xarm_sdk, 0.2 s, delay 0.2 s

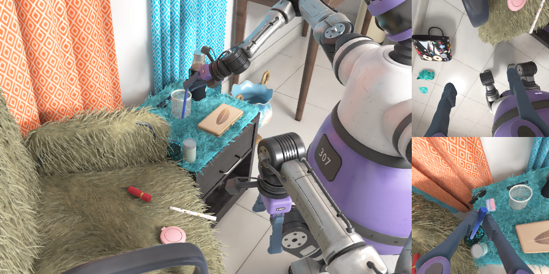R 429 -527 258, 65 -41 -64, -76 -40 -51, 11. L 376 177 329, 0 0 -100, 0 -100 0, 100. Camera 649 748 1054, -17 -77 -62, -98 19 4
right.set_servo_cartesian([429.0, -527.1, 257.8, -141.5, -35.0, -86.5])
right.set_gripper_position(90)
left.set_servo_cartesian([375.7, 177.2, 329.2, 180.0, 0.0, 0.0])
left.set_gripper_position(850)

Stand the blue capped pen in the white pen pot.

right.set_servo_cartesian([438.8, -640.4, 260.0, -163.4, -53.4, -54.5])
right.set_gripper_position(2)
left.set_servo_cartesian([375.9, 177.1, 328.9, 180.0, 0.0, 0.0])
